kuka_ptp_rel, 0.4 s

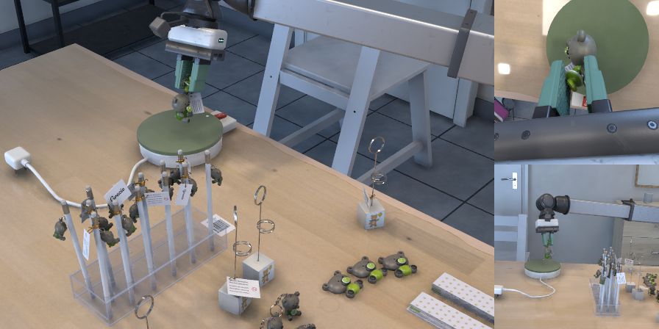R joints -68 97 329 324 24 -94 98, 320 1134 139, -36 19 -91, 47 88 0, 19. Camera -882 1018 748, 84 1 -55, 0 -100 -2

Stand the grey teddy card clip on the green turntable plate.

PTP_REL {A1 0.48, A2 -0.43, A3 5.8, A4 5.9, A5 0.02, A6 0.21, A7 -0.59}
GRIP(15.6)
